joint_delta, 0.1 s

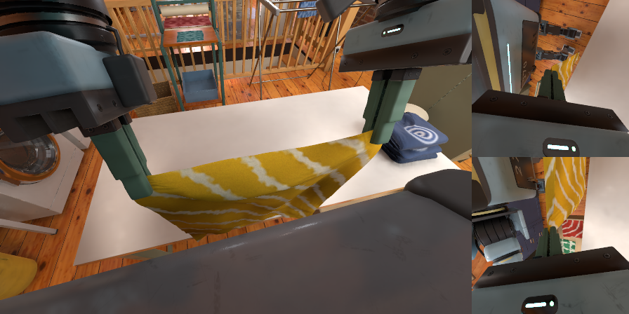R joints 144 56 -87 120 148 -108 163, 279 -229 1153, -50 8 -86, 86 10 -49, 2. L joints 131 25 -74 112 142 -100 9, 280 63 1148, -49 -5 -87, 87 0 -49, 2. Torso joints 414. Base. Head -14 55. Camera 180 -17 1309, 56 -14 -82, -24 -97 0

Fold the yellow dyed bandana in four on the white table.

R488510490522538508514498 L478504500523535520518498 B500500500
